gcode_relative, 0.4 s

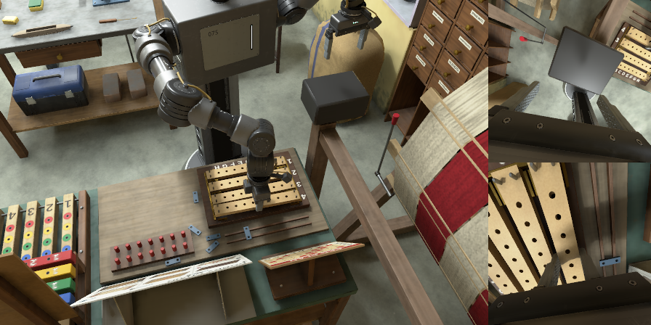R 603 -125 60, -1 -3 -100, 98 -20 0, 36. L 409 264 395, 0 0 -100, -2 -100 0, 110. Base. Camera 1230 -436 1129, -58 25 -78, 42 91 -2

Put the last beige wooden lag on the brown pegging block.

T1 G91 G1 X0.4 Y1.8 Z-8.6 A1.1 B-0.4 C0.0 S26.7
